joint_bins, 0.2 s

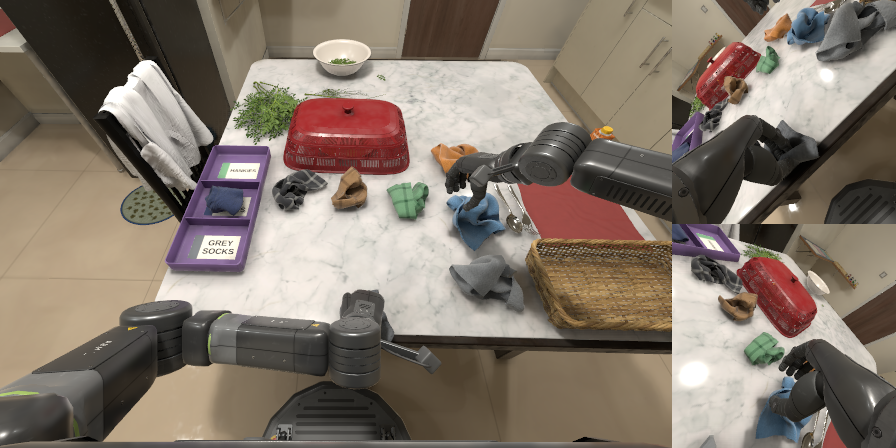R joints 86 62 -98 103 65 -45 32, 512 -273 161, 0 0 -100, 94 34 0, 40, tips 15 20 124, 21 74 125, 4 74 125, -12 75 122, -28 77 109. L joints 38 12 -89 117 1 -97 79, 271 -66 35, -2 0 -100, -97 24 2, 2, tips 16 -40 123, 23 -57 125, 5 -58 125, -13 -53 121, -28 -54 109. Torso joints 321. Base. Head 0 52. Camera 77 -2 644, 60 0 -80, 0 -100 0

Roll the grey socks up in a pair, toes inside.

128 128 128 128 128 128 128 105 128 128 128 128 128 128 128 128 128 128 128 128 128 128 128 131 122 146 121 156 119 120 0 128 128 128 128 128 128 128 128 128 128 128 128 128 128 128 128 128 128 128 128 128
